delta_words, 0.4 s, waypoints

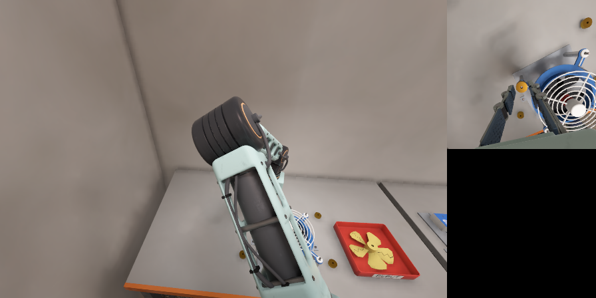R 171 646 484, 0 100 0, 95 0 -31, 35. Base. Camera 1574, 0 59 81, 100 0 0

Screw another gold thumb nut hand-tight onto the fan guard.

R right 35 up 69 near 25 ccw 29 open 7 B500500500
